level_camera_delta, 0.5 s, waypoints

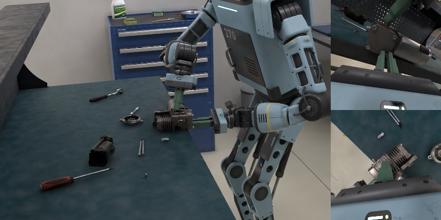R 12 607 1688, -21 90 -39, -90 -2 43, 0. L 75 687 1720, -100 0 -8, -8 -20 98, 9. Base. Camera 697, -2 34 94, 100 5 0

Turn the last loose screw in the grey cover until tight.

R500512501502500499500 L500500500369501488491 B500500500
